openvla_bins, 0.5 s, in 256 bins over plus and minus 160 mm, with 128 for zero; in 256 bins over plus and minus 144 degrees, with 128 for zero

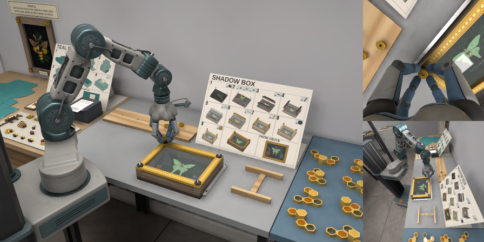R -67 63 1472, 4 88 48, -57 42 -71, 26, tips 0 -22 157, 22 0 157, 0 23 158, -23 0 158. Base. Camera 846, -4 -87 -48

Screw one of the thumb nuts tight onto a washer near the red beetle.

128 128 128 126 79 101 49 128 128 128 128 128 128 128 129 128 127 128 128 128 128 128
